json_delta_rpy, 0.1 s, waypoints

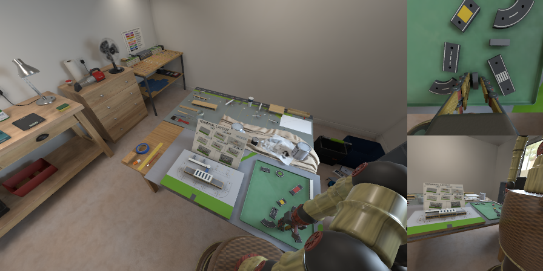R 298 -256 37, 0 0 -100, -30 -95 0, 28. Base. Camera 54 197 1049, 67 8 -73, 12 -99 0

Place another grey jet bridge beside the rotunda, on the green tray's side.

{"arm": {"position": {"x": 0.6, "y": -0.4, "z": 0.9}, "rotation": {"roll": -0.1, "pitch": -0.2, "yaw": 0.0}, "grip": 0.06}, "base": {"forward": 0.2, "left": 0.2, "turn_left": 0.0}}
